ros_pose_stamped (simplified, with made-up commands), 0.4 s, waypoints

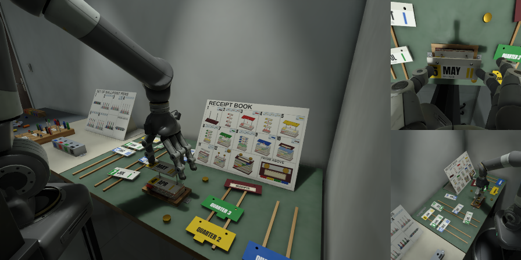R 276 -283 126, -1 1 -100, -48 -88 0, 94, tips 0 -61 176, 30 95 176, 0 56 178, -30 95 176. Base. Camera -286 -435 449, 93 7 -35, 7 -100 -3
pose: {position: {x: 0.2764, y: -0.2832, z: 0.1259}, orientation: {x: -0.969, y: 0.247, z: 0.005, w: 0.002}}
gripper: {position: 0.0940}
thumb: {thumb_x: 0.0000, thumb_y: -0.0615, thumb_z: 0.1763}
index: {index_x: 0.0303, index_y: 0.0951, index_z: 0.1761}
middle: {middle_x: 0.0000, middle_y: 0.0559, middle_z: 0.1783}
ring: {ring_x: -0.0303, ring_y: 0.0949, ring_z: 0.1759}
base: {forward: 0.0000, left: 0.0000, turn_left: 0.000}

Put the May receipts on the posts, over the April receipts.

pose: {position: {x: 0.2760, y: -0.2829, z: 0.0897}, orientation: {x: -0.969, y: 0.247, z: 0.005, w: 0.002}}
gripper: {position: 0.0786}
thumb: {thumb_x: 0.0000, thumb_y: -0.0463, thumb_z: 0.1751}
index: {index_x: 0.0303, index_y: 0.0950, index_z: 0.1762}
middle: {middle_x: 0.0000, middle_y: 0.0357, middle_z: 0.1763}
ring: {ring_x: -0.0303, ring_y: 0.0950, ring_z: 0.1759}
base: {forward: 0.0001, left: 0.0000, turn_left: 0.000}
